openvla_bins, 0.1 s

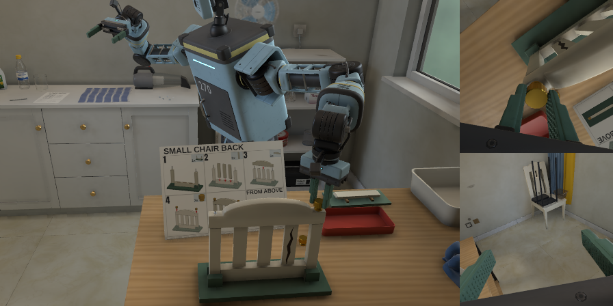R -502 -456 1542, -40 63 -66, -91 -27 30, 110. L 232 124 1016, -2 90 44, -75 -30 59, 26. Base. Camera 812, 3 -90 -43

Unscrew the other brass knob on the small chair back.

128 128 128 128 128 128 255 128 128 128 128 128 128 95 128 128 128
